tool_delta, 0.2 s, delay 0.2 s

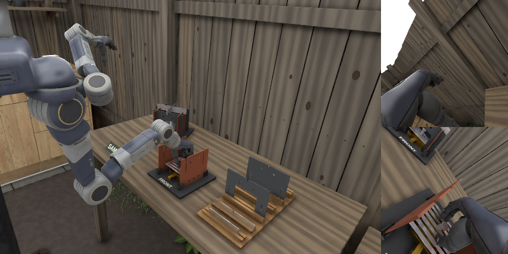R 3 618 965, 19 98 -3, 48 -7 87, 35, tips 15 22 124, 23 72 126, 6 71 126, -10 40 63, -22 39 58. L -382 246 1304, 15 84 52, -23 54 -81, 96, tips 15 12 123, 21 -106 124, 4 -106 125, -13 -107 122, -28 -104 102. Base. Camera 695, 3 42 91, 100 -6 0

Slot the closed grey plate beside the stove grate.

R499500494500500500501t500500500i500500500m500500499r500500503l501500502 L500500500 B500500500
